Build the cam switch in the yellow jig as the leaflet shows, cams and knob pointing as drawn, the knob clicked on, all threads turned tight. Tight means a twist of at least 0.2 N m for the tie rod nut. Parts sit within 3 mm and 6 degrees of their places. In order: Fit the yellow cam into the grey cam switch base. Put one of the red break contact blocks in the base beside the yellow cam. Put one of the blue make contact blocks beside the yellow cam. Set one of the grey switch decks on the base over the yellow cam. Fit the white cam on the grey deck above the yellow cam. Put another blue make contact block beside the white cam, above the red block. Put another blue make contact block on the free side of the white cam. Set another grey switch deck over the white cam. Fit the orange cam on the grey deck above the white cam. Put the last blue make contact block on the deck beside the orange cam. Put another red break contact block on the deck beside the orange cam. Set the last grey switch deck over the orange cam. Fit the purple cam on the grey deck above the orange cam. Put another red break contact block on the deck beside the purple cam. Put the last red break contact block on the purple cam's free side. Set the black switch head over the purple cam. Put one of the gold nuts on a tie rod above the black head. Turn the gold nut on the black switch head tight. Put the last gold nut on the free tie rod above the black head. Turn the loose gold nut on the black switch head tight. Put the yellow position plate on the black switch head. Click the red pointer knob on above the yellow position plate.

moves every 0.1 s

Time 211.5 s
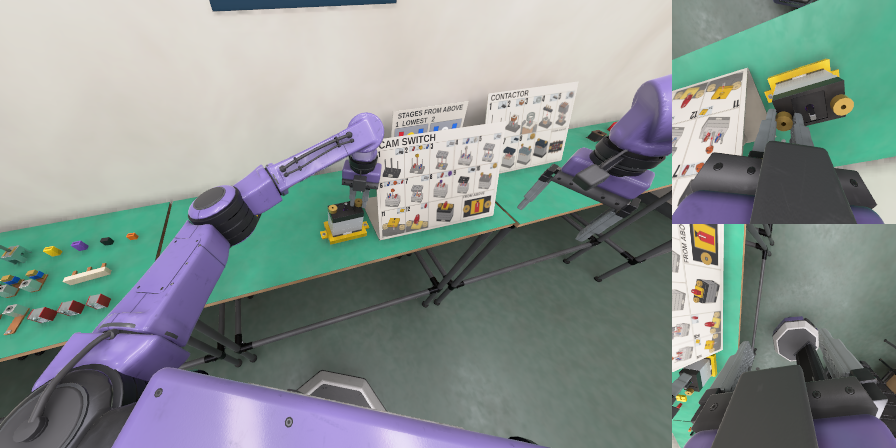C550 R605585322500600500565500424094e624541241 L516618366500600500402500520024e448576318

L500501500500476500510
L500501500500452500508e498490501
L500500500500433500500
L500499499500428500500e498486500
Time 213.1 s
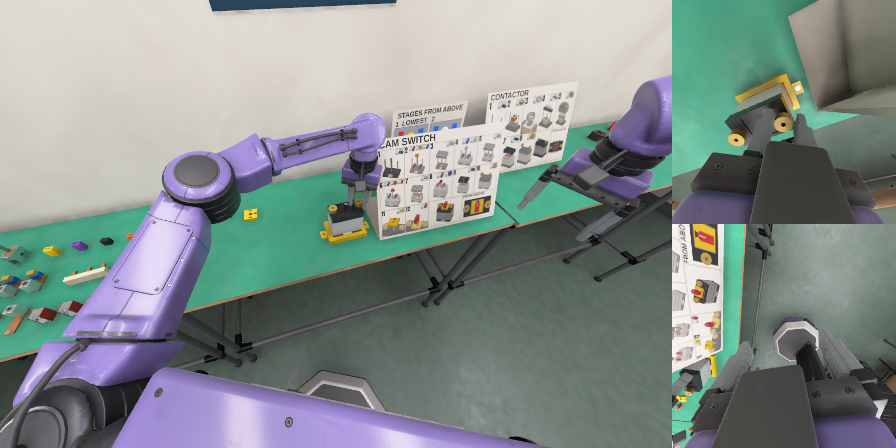C550 R605585322500600500565500424094e624541241 L516618366500600500595500468032e448558317

L500500500500427500500e506486496
L500500500500427500500
L500500500500428500500
L499499500500428499500e505484495
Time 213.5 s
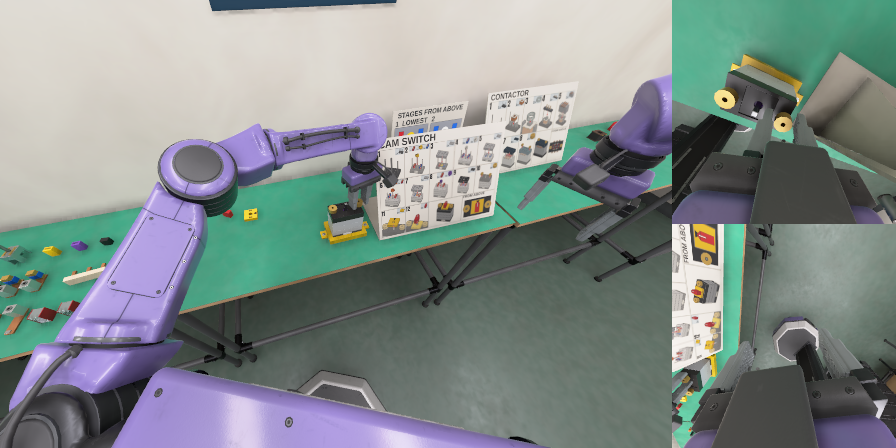C550 R605585322500600500565500424094e624541241 L516618366500600500580500560032e450553315

L500499500500428499500
L500499500500435499500e505489495
L500500500500475500500
L500500500500521500468
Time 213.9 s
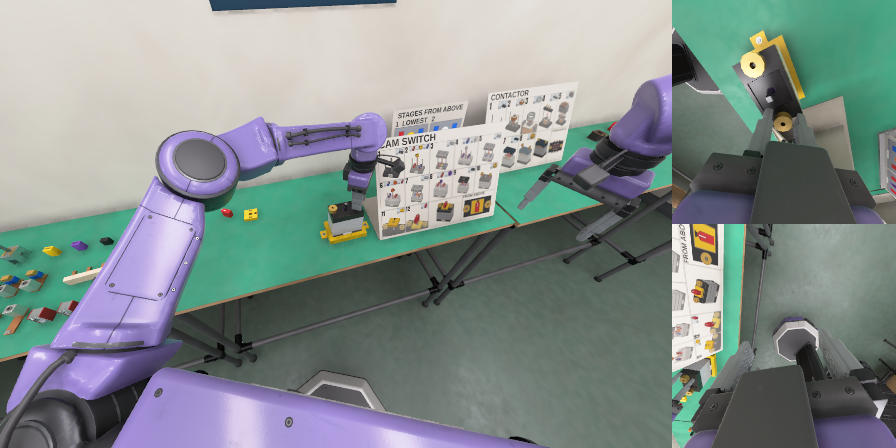C550 R605585322500600500565500424094e624541241 L516618366500600500531500595032e452549313

L500500500500556500500e493512505
L499500500500569500500
L499500500500572500500e492517507
L499500500500572500500
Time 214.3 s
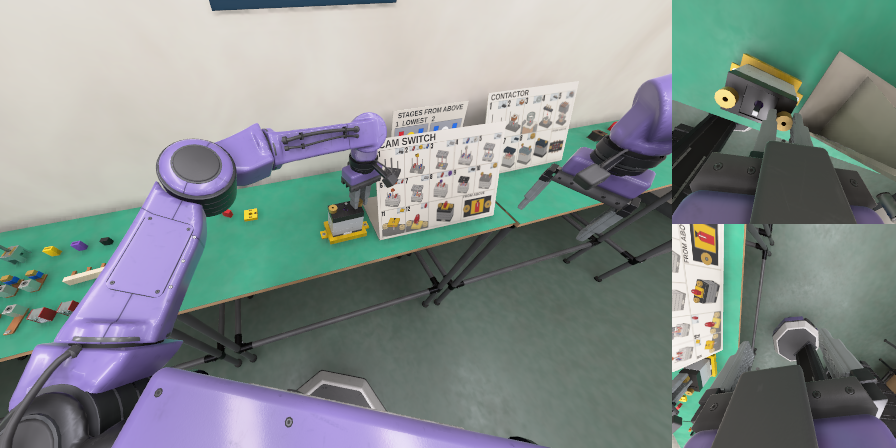C550 R605584322500600500565500424094e624541241 L516618366500600500591500542022e450553315

L499500500500572500500e494517506
L500500500500573501500
L500500500500573501500e497518504
L500500500500573500500
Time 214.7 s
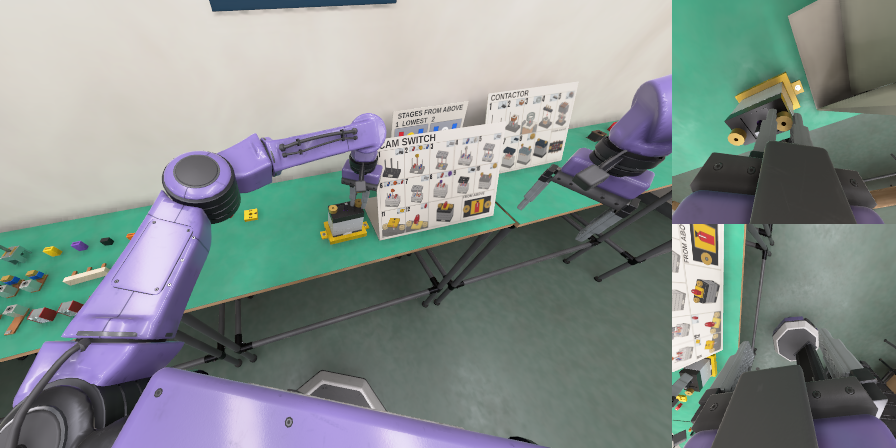C550 R605585322500600500565500424094e624541241 L516618366500600500595500468022e448558317

L500500501500572500500
L500500501500572500500e498515502
L500500500501572500500
L500500500501573500500e499517503
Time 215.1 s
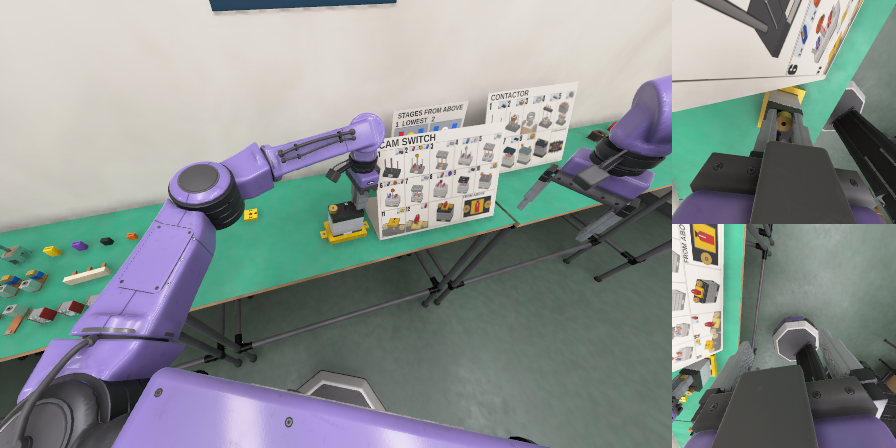C550 R605585322500600500565500424094e624541241 L516618366500600500528500404022e447564318

L500500500501573500500
L500500500501573500500e500517502
L500500500501572500500
L500500500501572500500e501517501
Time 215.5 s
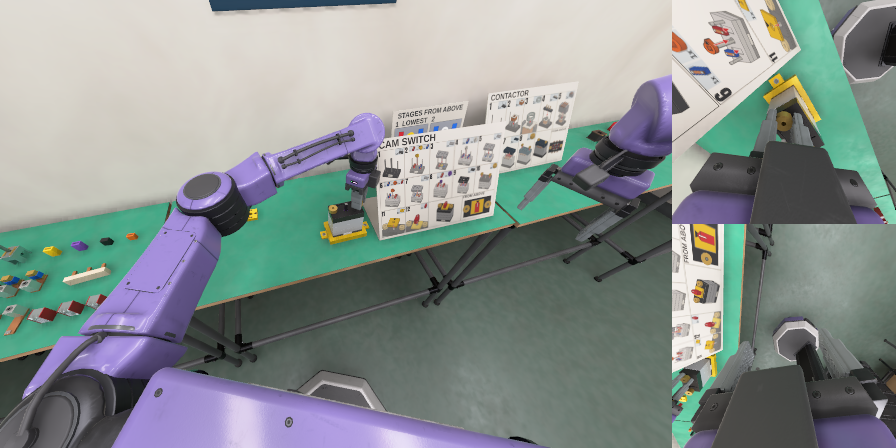C550 R605585322500600500565500424094e624541241 L516618366500600500445500417022e447569318

L500500500501573500500
L500500500501573500500
Re501500500 L499500500501573500500e502514500
L499500500501568500500
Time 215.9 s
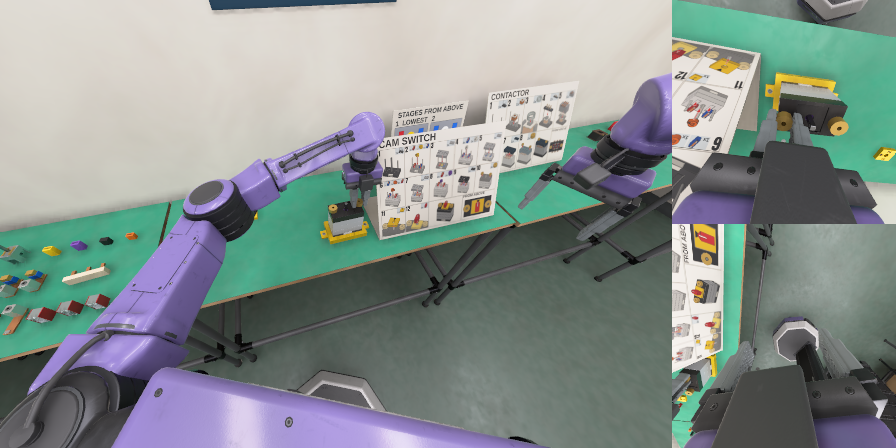C550 R605584322500600500565500424094e624542241 L516618366500600500401500488022e448573318

L499500500500548500500
L500500500500526500500
hold
hold
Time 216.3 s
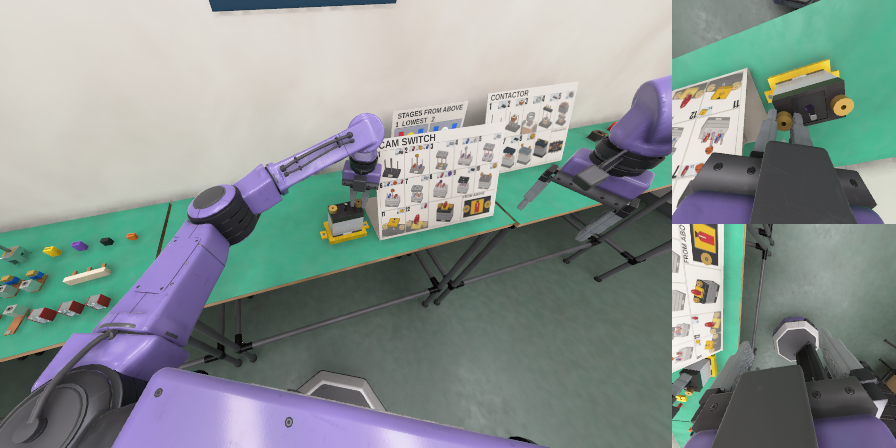C550 R605585322500600500565500424094e624542241 L516618366500600500402500520022e448576318

hold
hold
L500500500500476500510e498500499
L499500500500452500500
L499500500500434500500
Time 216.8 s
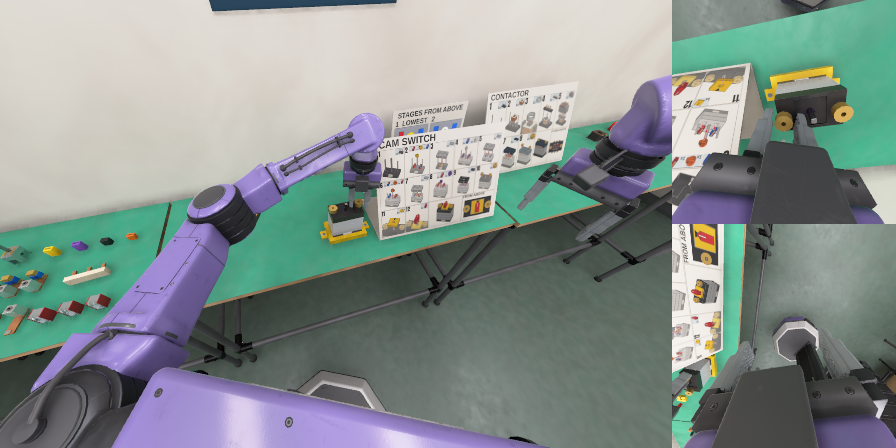C550 R605585322500600500565500424094e624542241 L516618366500600500400500497032e448575318

L500499500500429500500e497486500
L500499500500427500500
L500500500500427500500e498487499
L499500500500427500500
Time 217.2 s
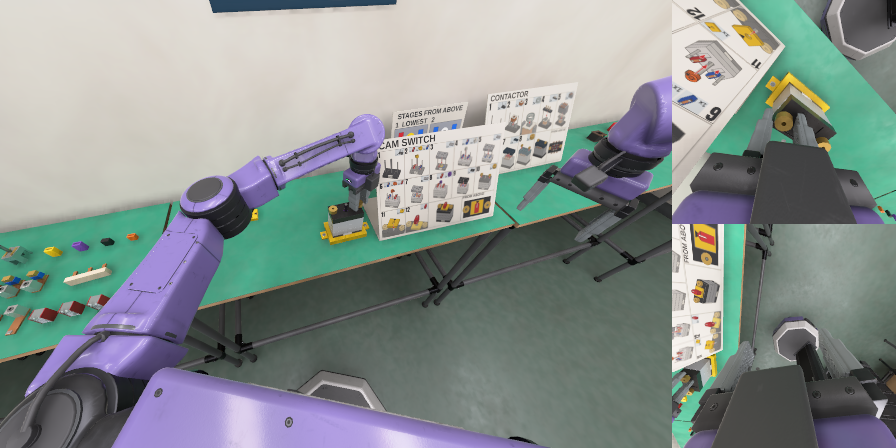C550 R605585322500600500565500424094e624542241 L516619366500600500436500423032e447570318

L500500500500428500500e500487499
L500499500500428500500
L500500500500427500500e500488498
L500499500500427500500
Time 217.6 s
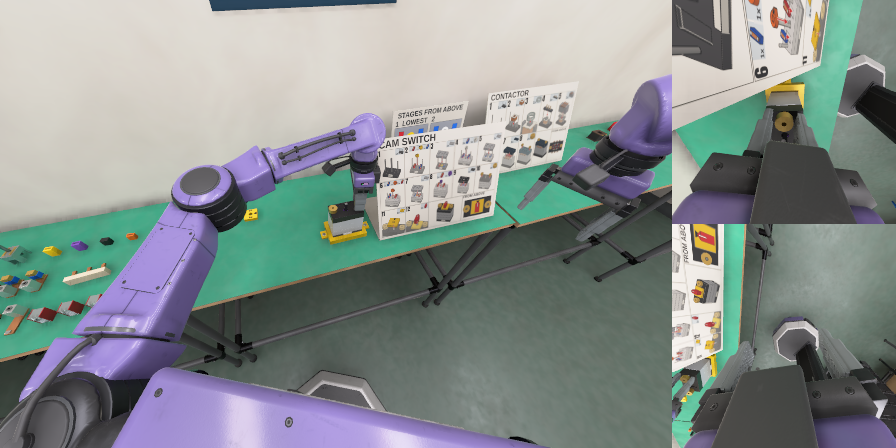C550 R605585322500600500565500424094e624542241 L516618366500600500517500401032e447565318

L500500500500427499500e500486498
L500500500500428500500
L500500500500428500500e501486496
L500499500500428500500
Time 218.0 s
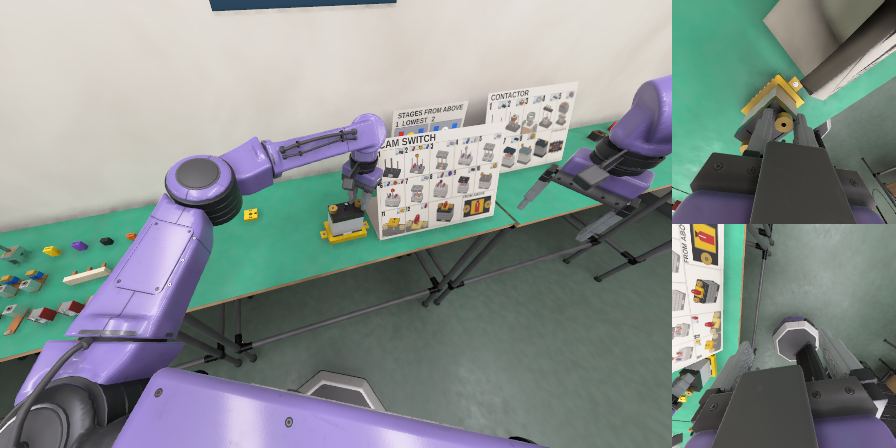C550 R605585322500600500565500424094e624542241 L516618366500600500586500448032e448560317

L500499500500427499500e502487497
L500499500500427499500
L499500499500427500500
L499500499500428500500e506484495
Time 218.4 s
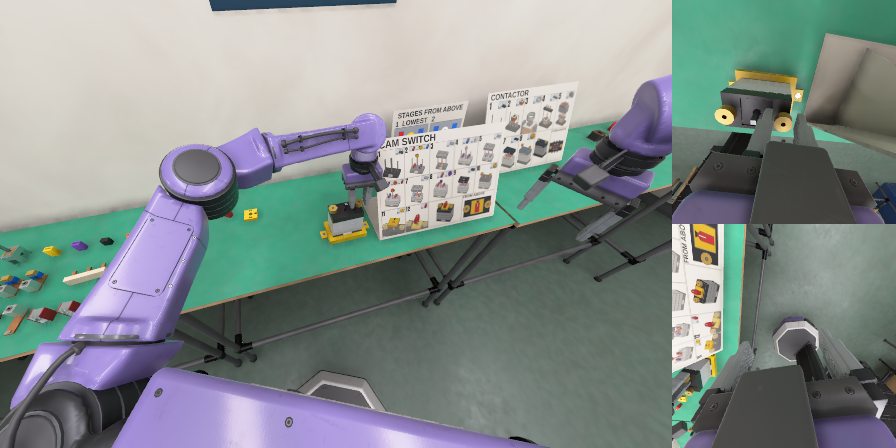C550 R605585322500600500565500424094e624542241 L516618366500600500595500532032e449554315

L499500500500428500500
L500500500500428499500e506487495
L500499500500435499500
L500499500500475500500
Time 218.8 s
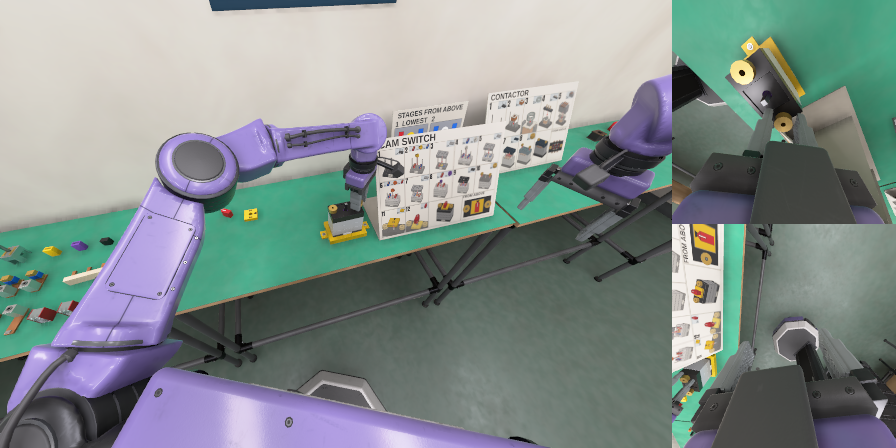C550 R605585322500600500565500424094e624542241 L516618366500600500539500592032e451549313

L500500500500521500468e497506503
L500500500500556500500
L500500500500569500500e491517507
L500500500500572500500
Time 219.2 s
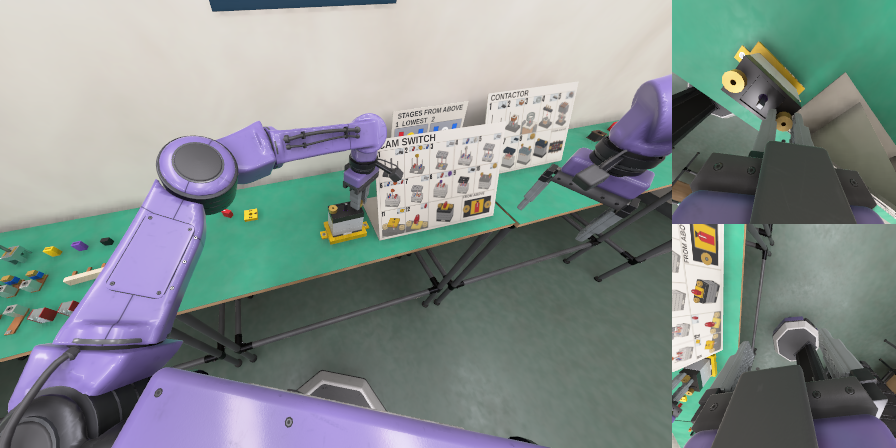C550 R605585322500600500565500424094e624542241 L516618366500600500573500568023e450552314

L500500500500572500500
L500500500500573500500e495516505
L499500500500573500500
L499500500500573500500e495518505
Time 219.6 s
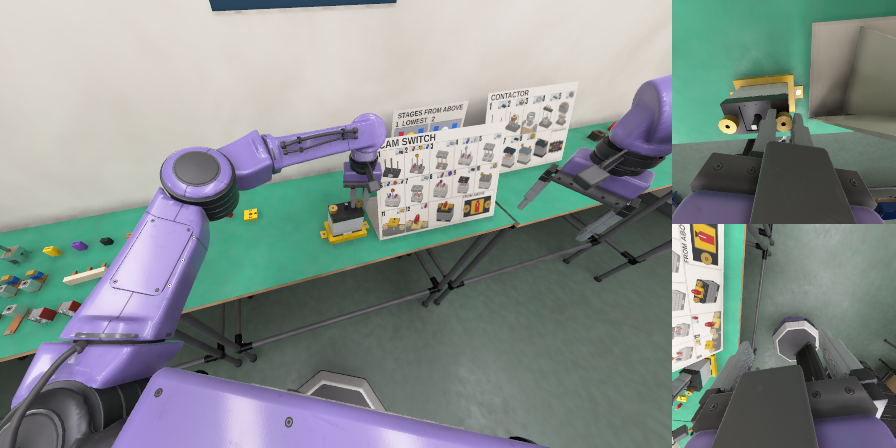C550 R605585322500600500565500424094e624542241 L516618366500600500600500500023e448557316

L499500500500572500500
L499500500500572500500e496517503
L500500500500572500500
L500500500501573500500e498518503
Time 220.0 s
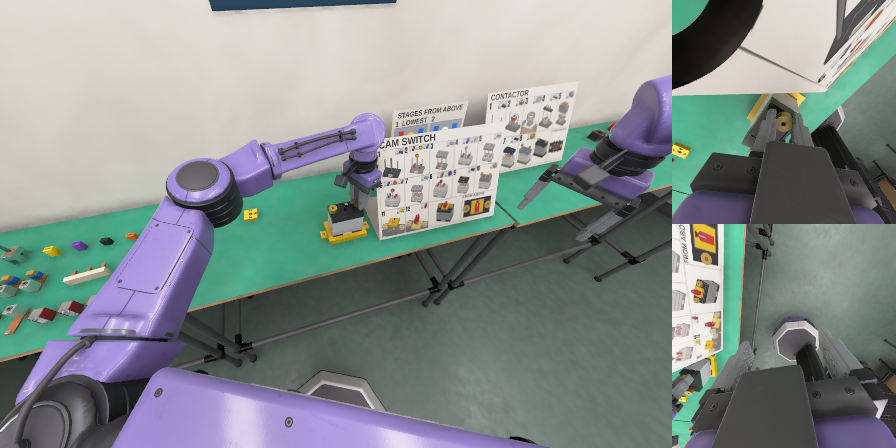C550 R605585322500600500565500424094e624542241 L516618366500600500565500424023e447563317

L500500500501573500500
L500500500501573500500
L499500500501572500500e499515502
L499500500500572500500
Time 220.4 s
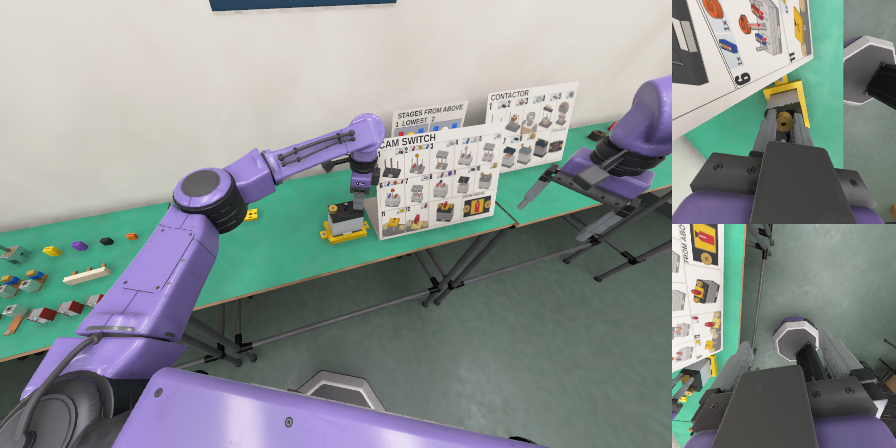C550 R605585322500600500565500424094e624542241 L516618366500600500474500403023e447568318

L500500500501573500500e500517501
L500500500501573500500
L500500500501573500500e501515500
L500500501500572500500
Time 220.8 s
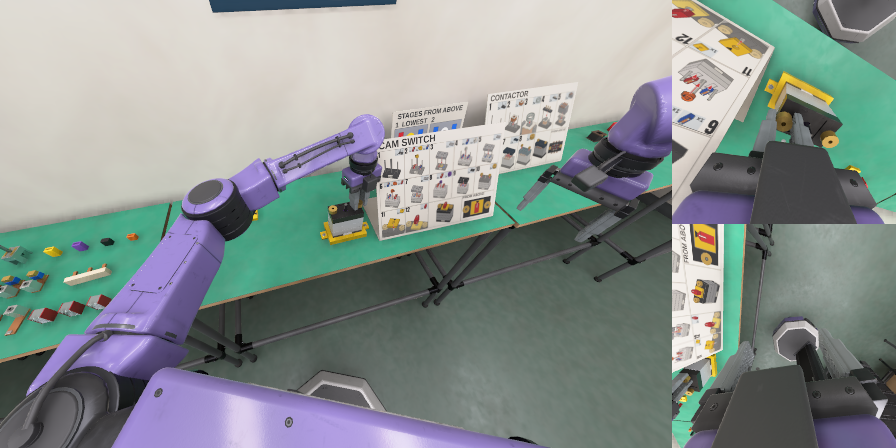C550 R605585322500600500565500424094e624542241 L516619366500600500410500457023e447573318

Re500502500 L500500501500569500500e503515499
L500500501500549500500
hold
hold
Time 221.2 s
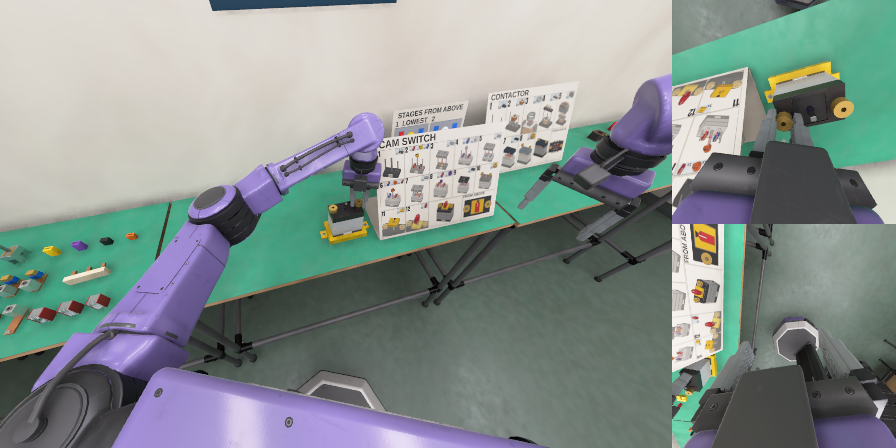C550 R605584322500600500565500424094e624542241 L516618366500600500402500518023e448576318

hold
hold
L500500500501476500510
L500500500501452500509e498492501
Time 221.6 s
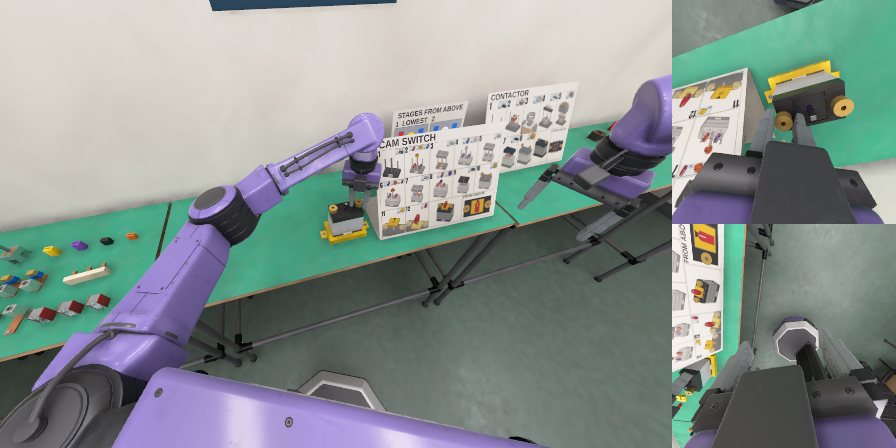C550 R605584322500600500565500424094e624542241 L516618366500600500401500514033e448576318

L500500500500434500500
L499500500500429500500e498488500
L499500500500428500500
L499500500500428500500e499487500
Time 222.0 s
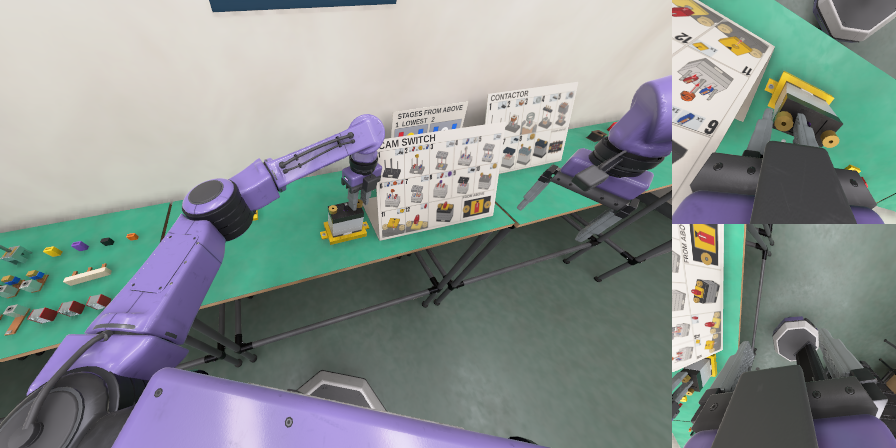C550 R605585322500600500565500424094e624542241 L516619366500600500421500439032e447572318

L500500500500428499500
L500500500500428499500e498486499
L500500500500428499500
L500499499500428500500e502487499
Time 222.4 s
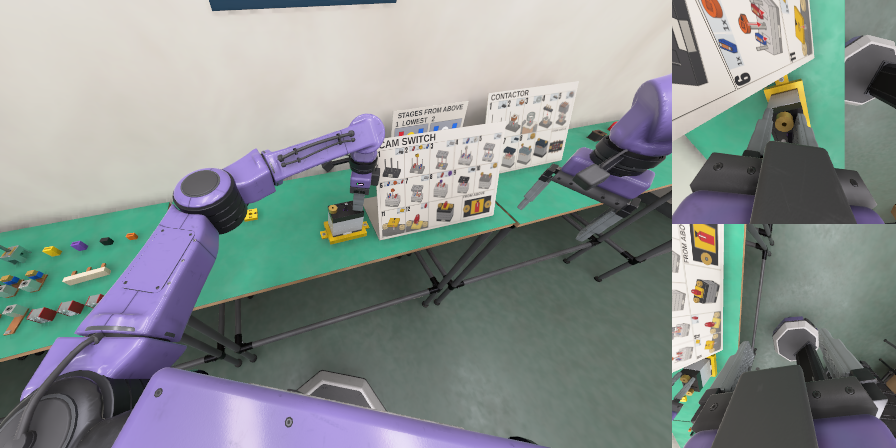C550 R605585322500600500565500424094e624542241 L516618366500600501495501400032e447566318

L500499499500427500500
L500499500500427500500
L500500500500427499500e502485498
L500500500500428499500
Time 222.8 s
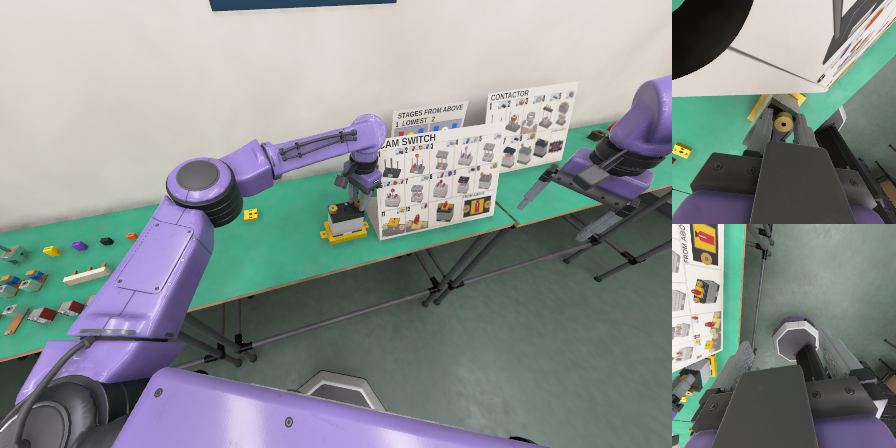C550 R605585322500600500565500424094e624542241 L516618366500600501565501424032e448561317

L500500500500428499500e503486497
L499500500500428500500
L500499500499428499500e504486496
L500499500500428499500
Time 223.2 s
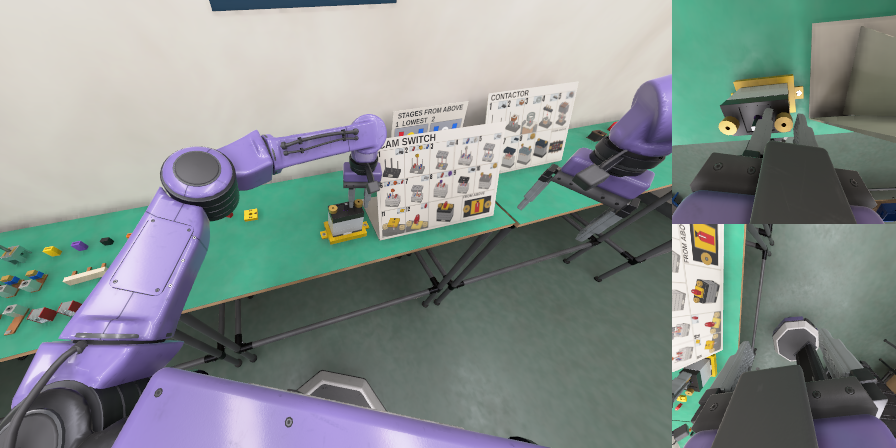C550 R605585322500600500565500424094e624542241 L516619366500600500600500510032e449556316

L500499500500427499500e505487496
L499500500500427500500
L499500500500428500500e507487495
L500500500500436500500
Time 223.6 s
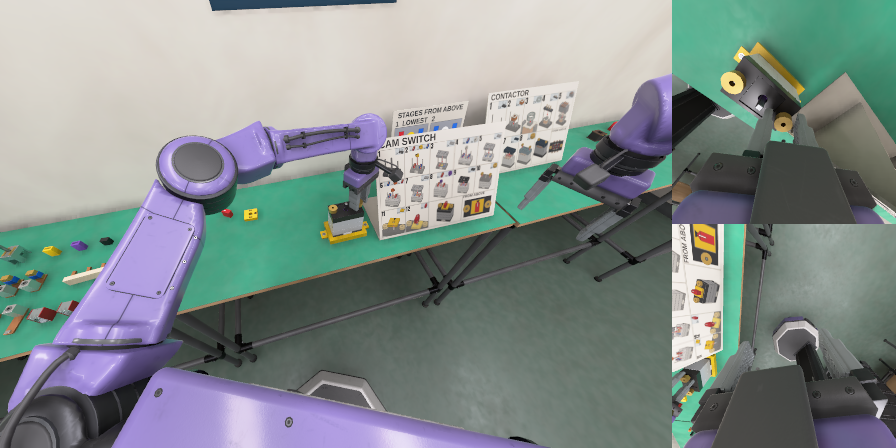C550 R605584322500600500565500424094e624542241 L516618366500600500566500575032e451551314

L500500500500475500500
L500500500500521500468e497505502
L500500500500555500500
L499500500500569500500e491516507
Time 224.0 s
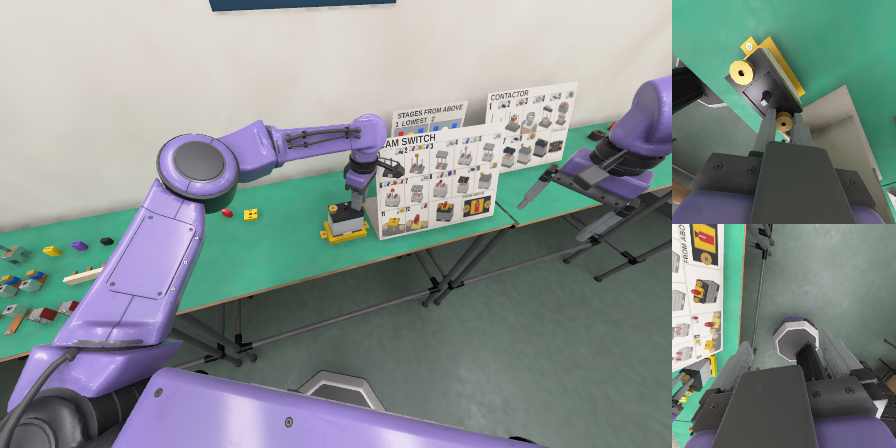C550 R605585322500600500565500424094e624542241 L516618366500600500557500582024e451551314

L499500500500572500500
L499500500500573500500e493517506
L499500500500573500500
L499500500500572501500e495517504
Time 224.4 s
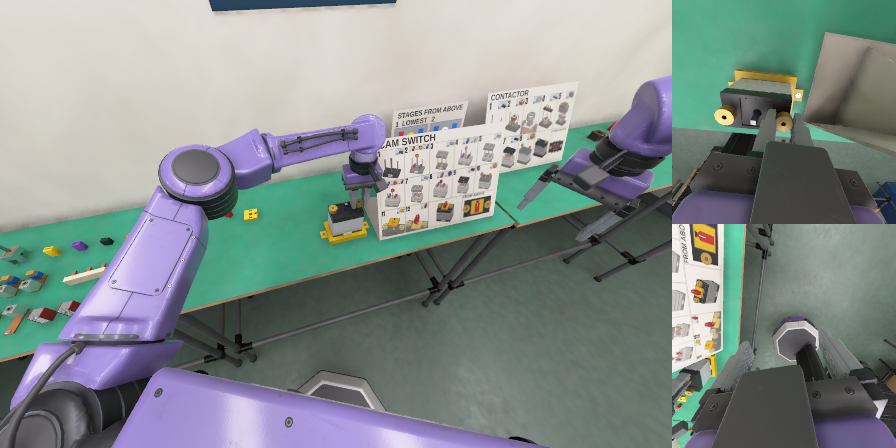C550 R605585322500600500565500424094e624542241 L516618366500600500598500520024e448556316

L499500500500572501500
L500500500500572501500e499518504
L500500500500573501500
L500500500500573500500
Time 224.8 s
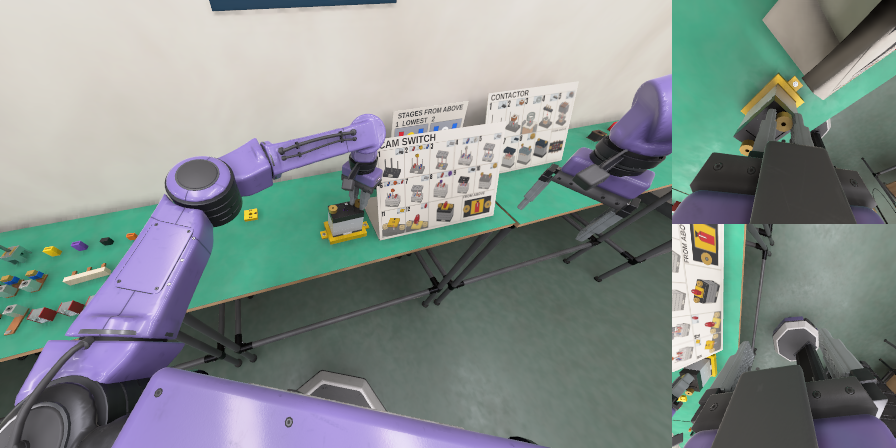C550 R605585322500600500565500424094e624542241 L516619366500600500572500431024e447562317

L500500500500572500500e499514502
L500500500500572500500
L500500500501572500500e501517503
L500500500501573500500
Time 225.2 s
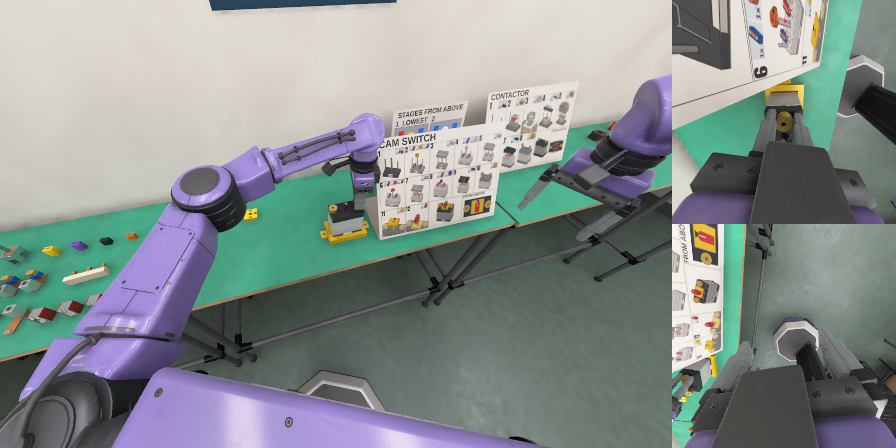C550 R605584322500600500565500424094e624542241 L516618366500600500495500400024e447566318

L500500500501573500500e501517502
L500500500501572500500
L500500500501572500500e501515501
L500500500501572500500
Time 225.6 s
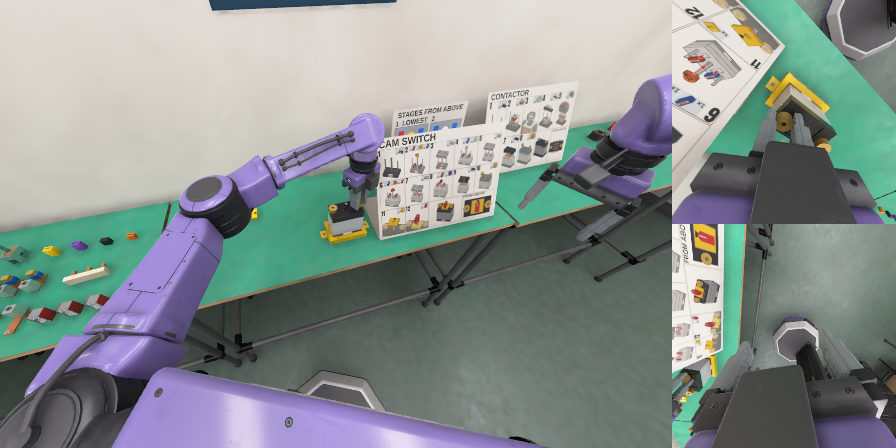C550 R605584322500600500565500424094e624542241 L516618366500600500421500438024e447571318

L500500500500573500500e503516499
L500500500500569500500
L500500500500549500500
hold
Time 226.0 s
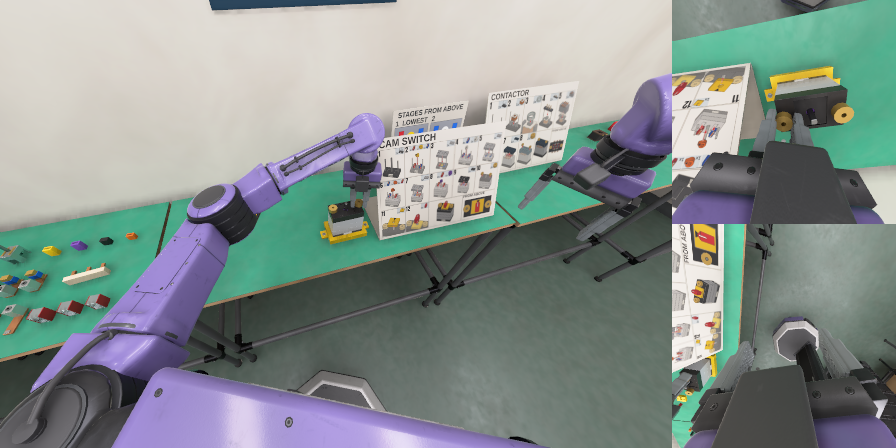C550 R605584322500600500565500424094e624542241 L516618366500600500401500513024e448576318

hold
hold
hold
L499500500500476500510e498497500
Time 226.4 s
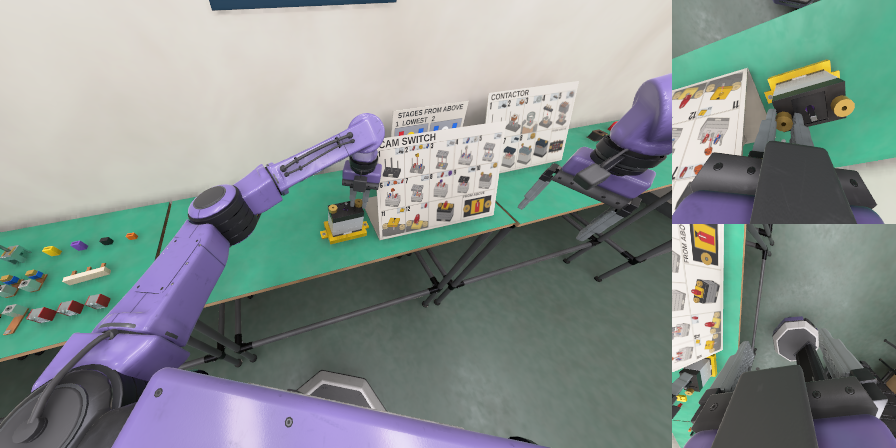C550 R605584322500600500565500424094e624542241 L516618366500600500402500520024e448576318

L499500500500453500508
L499499500500434500500e497489501
L500499500500429500500
L500499500500428500500e499487500
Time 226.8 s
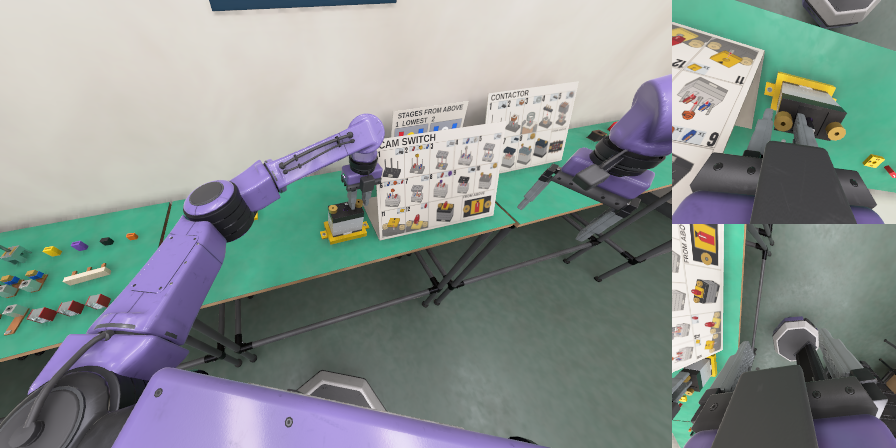C550 R605585322500600500565500424094e624542241 L516619366500600500406500467032e447573318

L500499500500428500500
L500500500500427500500e498488499
L500499500500427500500
L500500500500427500500
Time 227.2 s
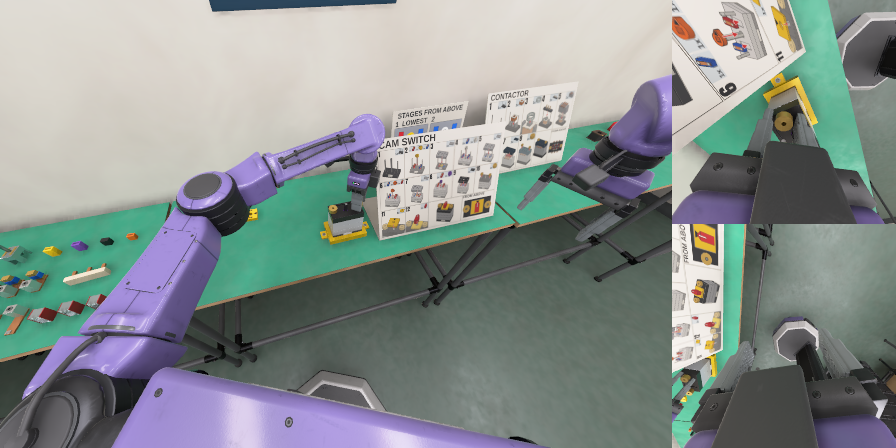C550 R605585322500600500565500424094e624542241 L516619366500600500474500403032e447568318

L500499500500428500500e500486498
L500500500500428500500
L500500500500428500500e500488497
L499500500500428500500
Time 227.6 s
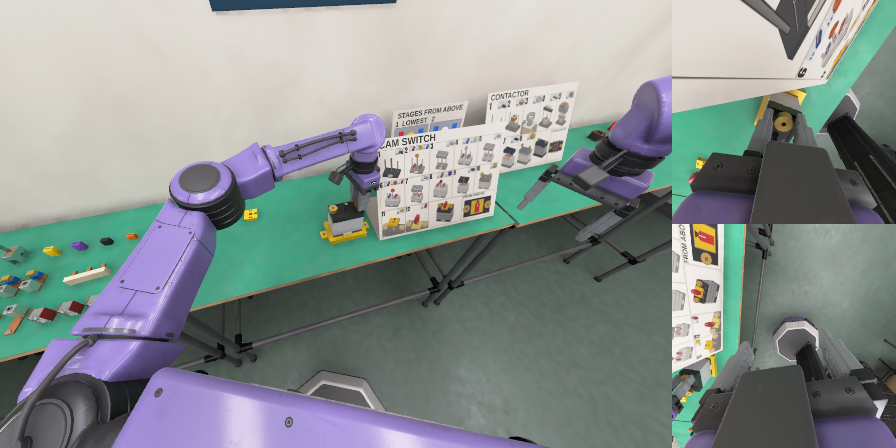C550 R605585322500600500565500424094e624542241 L516619366500600500556500417032e448563317

L499499500500427499500e500484497
L500499500500427499500
L500500500500427500500e503486496
L500500500500428500500
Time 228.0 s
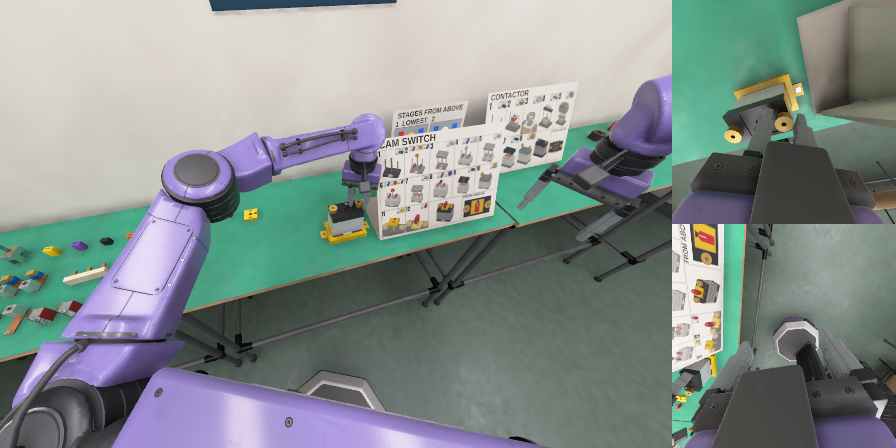C550 R605585322500600500565500424094e624542241 L516618366500600500599500489032e448557316

L500500500500428500500e504487496
L500499500500428500500
L500499499500428499500e505485495
L500499500500427499500
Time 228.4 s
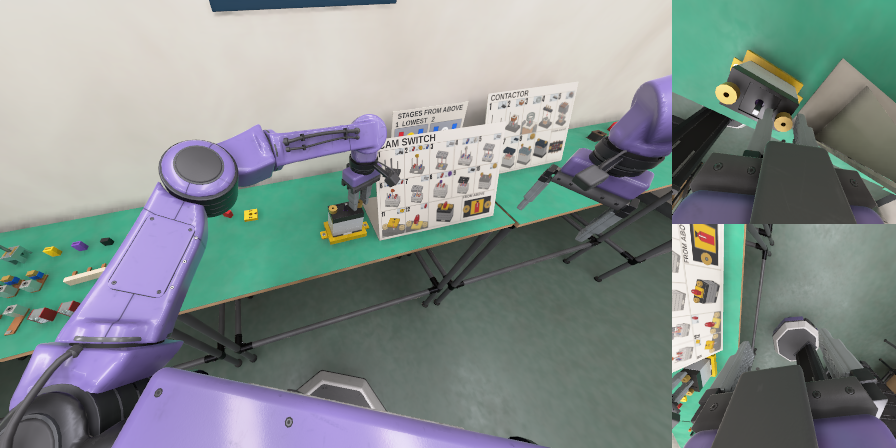C550 R605585322500600500565500424094e624542241 L516619366500600500573500568032e450552315

L500500500500435500500e507488494
L499500500500475500500
L500500500500521500468
L500500500500556500500e493512505
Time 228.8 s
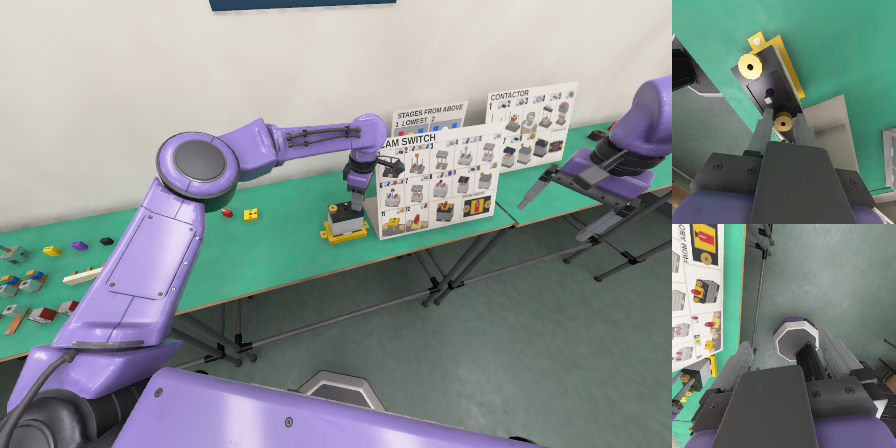C550 R605585322500600500565500424094e624542241 L516618366500600500541500591024e451550314

L499500500500569500500
L499500500500572500500e492518507
L499500500500573500500
L499500500500573500500e494519506
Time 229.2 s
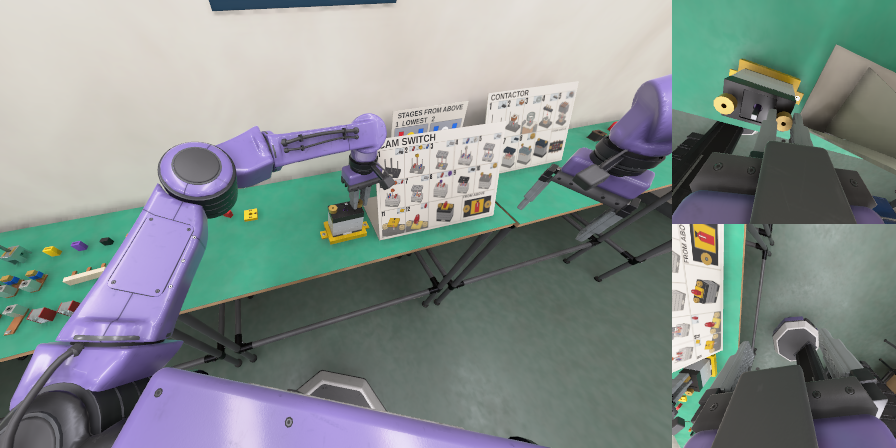C550 R605585322500600500565500424094e624542241 L516618366500600500591500541022e449555315

L499500500500573500500
L500500500500572500500
L500500500500572500500e497516503
L500500500500572500500
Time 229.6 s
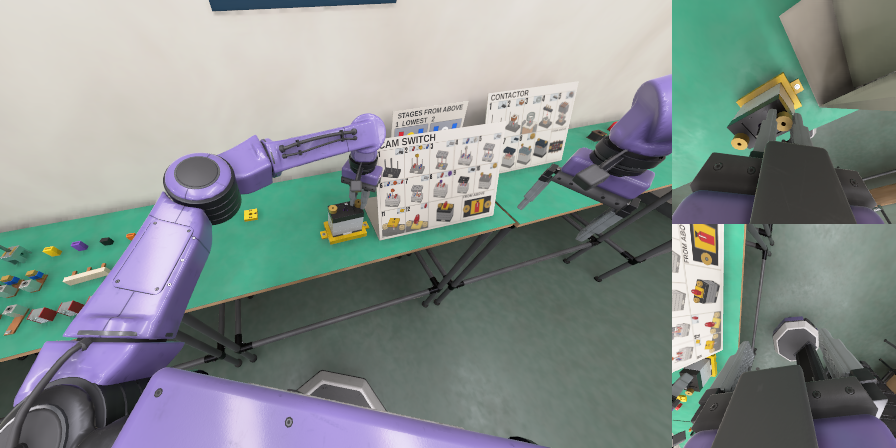C550 R605585322500600500565500424094e624542241 L516618366500600500591500458022e448560317

L500500500500573500500e498517503
L499500500500573500500
L499500500501572500500e498517503
L499500500501572500500
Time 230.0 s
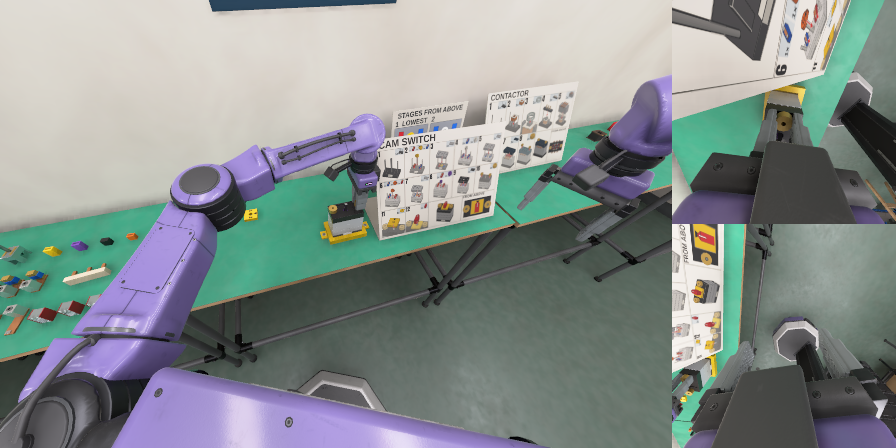C550 R605585322500600500565500424094e624542241 L516619366500600500517500401022e447566318

L499500500501572500500e500515502
L500500500500573500500
L500500500500573500500e501516500
L500500500500573500500
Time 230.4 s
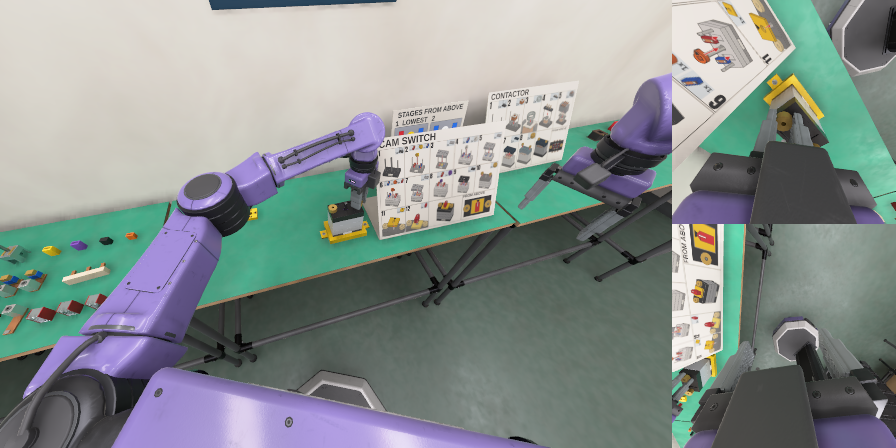C550 R605584322500600500565500424094e624542241 L516618366500600500436500423022e447570318

Re500498500 L500500500501572500500e502516500
L500500500501572500500
L500500501500568500500e502516498
L500500501500549500500
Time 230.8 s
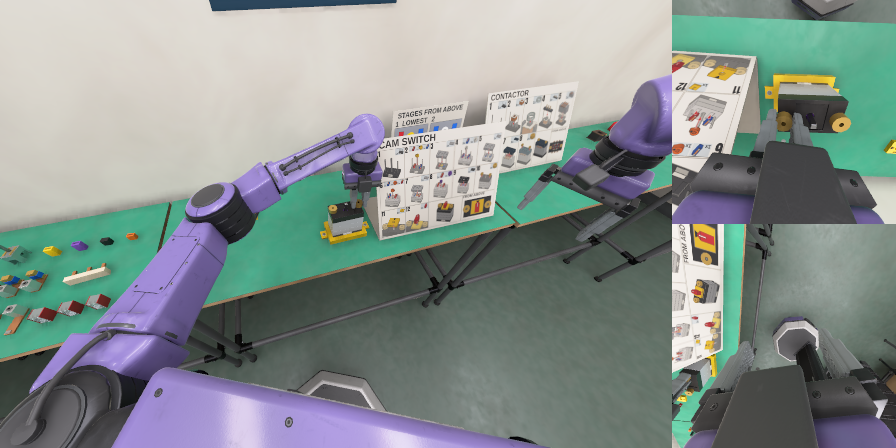C550 R605585322500600500565500424094e624542241 L516619366500600500400500497022e448575318

L500500501500526500500
hold
hold
hold
